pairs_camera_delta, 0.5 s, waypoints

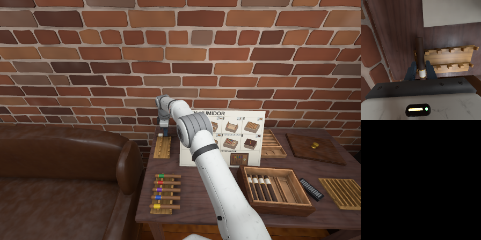R -89 77 942, 1 77 64, -3 64 -77, 25. Base. Camera 707, 0 -77 -64

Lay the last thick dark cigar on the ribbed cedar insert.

position x=+0 y=+12 z=+9 rotation rx=+0.1 ry=+0.0 rz=+0.0 | base forward=+0 left=+0 turn_left=+0.0
